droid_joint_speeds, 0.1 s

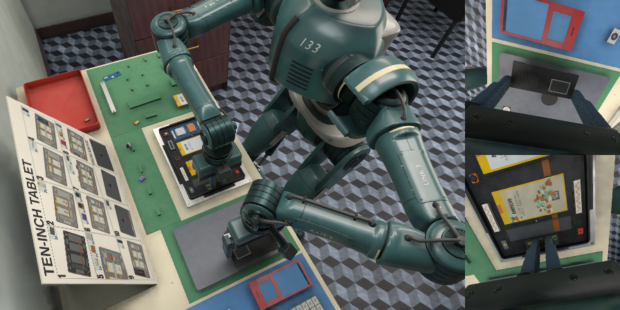R joints 84 -5 -96 87 -96 84 2, 360 120 877, 0 1 -100, -100 -1 0, 11. L joints 95 76 -101 124 88 -84 -41, 360 314 916, 0 0 -100, 100 1 0, 109. Torso joints 375. Base. Camera 557 536 1693, -28 -48 -83, -90 43 5

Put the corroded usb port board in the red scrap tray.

[0.00, 0.00, 0.00, 0.00, 0.00, 0.00, 0.00, 1.00, 0.00, 0.00, 0.00, 0.00, 0.00, 0.00, 0.00, 0.09, 0.000, 0.000, 0.000, 0.00]
